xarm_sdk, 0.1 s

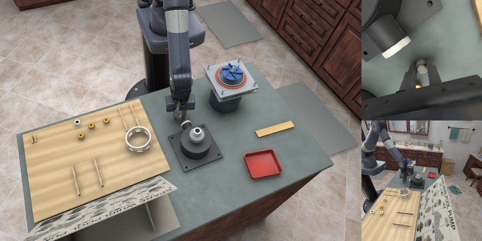R 531 -90 865, 0 0 -100, -20 -98 0, 24. Base. Camera 1113 -318 1782, -51 21 -83, 33 94 3
arm.set_servo_cartesian([531.1, -90.0, 865.1, -180.0, 0.0, -11.3])
arm.set_gripper_position(182)
base.move(0.0, 0.0, 0.0)

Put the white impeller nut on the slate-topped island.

arm.set_servo_cartesian([530.8, -89.7, 864.6, -180.0, 0.0, -11.3])
arm.set_gripper_position(321)
base.move(0.1, -0.1, 0.0)
